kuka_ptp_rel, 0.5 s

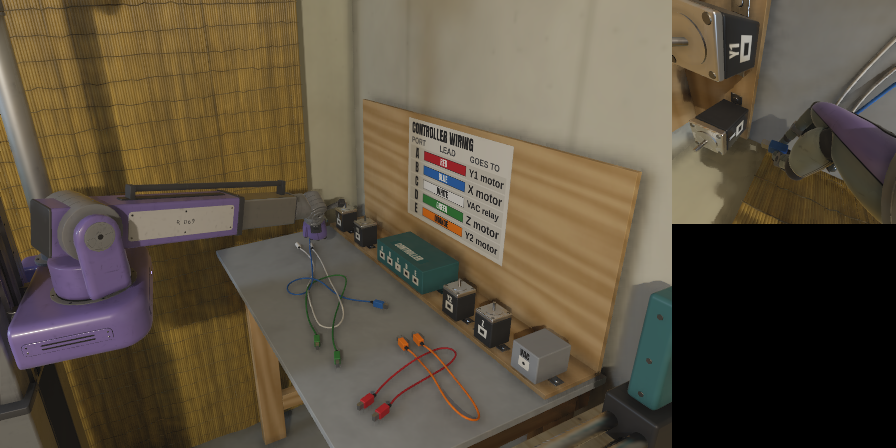R joints -29 76 166 43 -48 112, 666 482 73, 26 96 -11, 1 -12 -99, 0, tips 16 39 121, 16 62 122, 7 33 70, -8 29 64, -17 30 56. Torso joints 709. Base. Camera 251 -999 716, 28 88 -39, 95 -32 -4

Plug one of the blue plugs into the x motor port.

PTP_REL {A1 -0.74, A2 -1.71, A3 37.1, A4 3.89, A5 2.72, A6 -2.29}
GRIP(0.1)
SET_thumb({thumb_x -1.4, thumb_y -1.9, thumb_z 2.0})
SET_index({index_x -0.9, index_y 3.5, index_z 1.9})
SET_middle({middle_x 0.1, middle_y 0.5, middle_z -1.6})
SET_little({little_x 0.4, little_y 1.1, little_z -0.6})
